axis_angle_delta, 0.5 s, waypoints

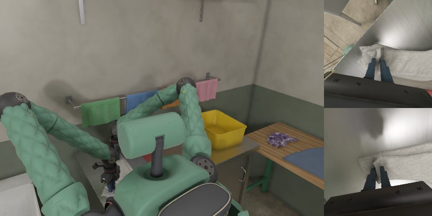R 748 -229 19, 0 1 -100, -99 12 0, 14. L 513 -60 20, 0 0 -100, 45 -89 0, 15. Base. Camera -437 406 948, 70 -59 -40, -64 -77 3

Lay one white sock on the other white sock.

right position: 0.8 -0.1 0.0; rotation: -0.92 0.38 0.08 0.2; gripper: 3.4
left position: -0.3 0.7 0.0; rotation: 0.54 -0.84 -0.08 0.2; gripper: 3.8
